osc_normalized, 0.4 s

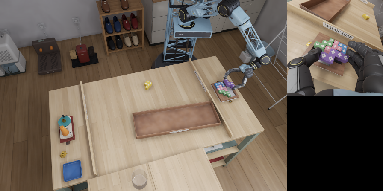R 756 274 929, 33 -75 -57, -80 -54 24, 78, tips 0 -54 176, 30 47 178, 0 47 178, -30 56 178. Base. Camera 1806 -381 2241, -57 -1 -82, -2 100 0

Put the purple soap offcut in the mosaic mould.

[0.013, 0.014, -0.027, -0.001, 0.000, -0.014, 0.17, 0.000, 0.000, 0.000, 0.000, 0.000, 0.000, 0.000, 0.000, 0.000, 0.000, 0.000, 0.000, 0.000, 0.000, 0.000]
